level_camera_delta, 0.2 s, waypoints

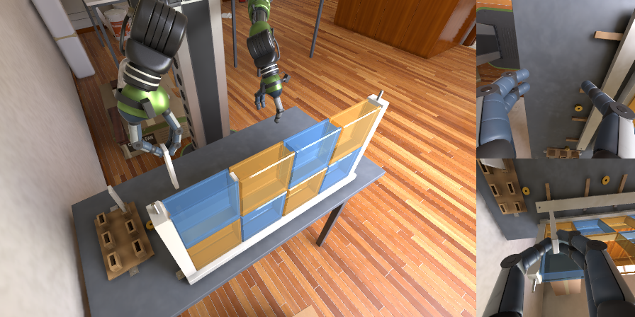R -172 367 365, 10 99 -10, 85 -3 53, 3, tips 0 -11 144, 12 9 146, -12 9 146. L 97 554 733, -1 100 2, 53 3 -85, 81, tips 0 50 145, 12 -49 147, -12 -48 146. Base. Camera 706, -2 74 67, 100 3 0

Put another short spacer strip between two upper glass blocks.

R556458510500500499497t500525485i500479489m500479489 L500500500500500500501t500500500i500500500m500500500 B500500500
